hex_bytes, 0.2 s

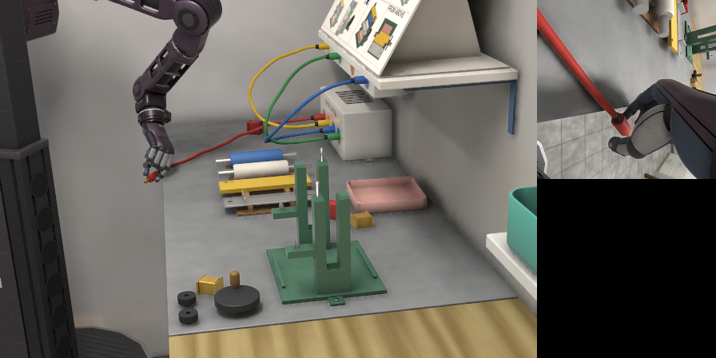R -301 623 1812, -41 88 -23, 71 15 -69, 16, tips 13 19 105, 13 59 105, 5 37 62, -8 34 56, -18 33 50. Base. Camera 1447, -2 34 94, 100 5 0

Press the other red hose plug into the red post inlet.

8067FC804800800800CD2800800800800800800800800800800800800800800800800800800
